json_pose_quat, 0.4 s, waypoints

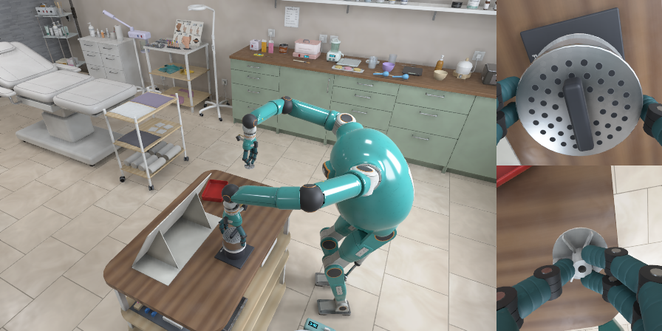R 552 -86 977, 1 0 -100, -49 -87 0, 4, tips 0 -12 145, 12 10 146, -12 8 146. L 580 369 908, -1 0 -100, -77 64 0, 92, tips 0 55 146, 12 -54 147, -12 -54 147. Base. Camera 427 1295 1929, 8 -81 -58, -100 -9 -1
{"right": {"position": [0.552, -0.086, 0.977], "rotation": [0.000, 0.967, -0.253, 0.004], "gripper": 0.004, "thumb": [0.000, -0.012, 0.145], "index": [0.012, 0.010, 0.146], "middle": [-0.012, 0.008, 0.146]}, "left": {"position": [0.580, 0.369, 0.908], "rotation": [0.003, 0.427, -0.904, 0.001], "gripper": 0.092, "thumb": [0.000, 0.055, 0.146], "index": [0.012, -0.054, 0.147], "middle": [-0.012, -0.054, 0.147]}, "base": [0.000, 0.000, 0.000]}

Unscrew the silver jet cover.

{"right": {"gripper": 0.000, "thumb": [0.000, 0.000, 0.140], "index": [0.012, 0.000, 0.142], "middle": [-0.012, 0.001, 0.143]}, "left": {"position": [0.579, 0.369, 0.908], "rotation": [0.004, 0.107, -0.994, 0.000], "gripper": 0.104, "thumb": [0.000, 0.061, 0.146], "index": [0.012, -0.060, 0.147], "middle": [-0.012, -0.059, 0.147]}}
